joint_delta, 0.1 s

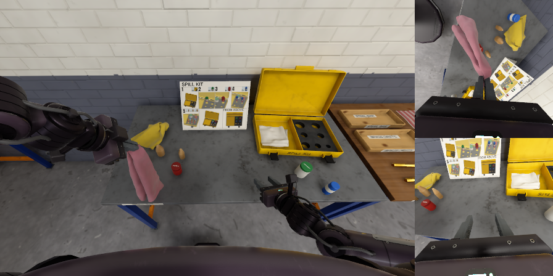R joints 20 79 -89 130 37 -32 57, 389 -221 197, 78 19 -60, 19 -98 -6, 50. L joints 89 82 -71 141 -77 -2 81, 407 222 407, 43 -22 -88, 87 38 33, 3. Torso joints 943. Base. Head 0 52. Camera 129 0 798, 62 0 -78, 0 -100 0

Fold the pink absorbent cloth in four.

R503501497500500500501500 L533444503503478501636502 B500500500
